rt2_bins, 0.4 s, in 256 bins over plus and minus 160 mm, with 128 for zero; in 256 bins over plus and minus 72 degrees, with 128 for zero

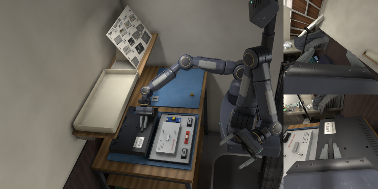R 644 112 97, 1 82 -57, 100 -1 0, 15. L 116 468 372, 73 68 -8, 66 -66 35, 110. Base. Camera 139 1203 1370, 30 -70 -65, -95 -25 -17

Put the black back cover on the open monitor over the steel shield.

0 85 128 156 128 129 128 254 128 128 128 128 128 128 0 128 128 128
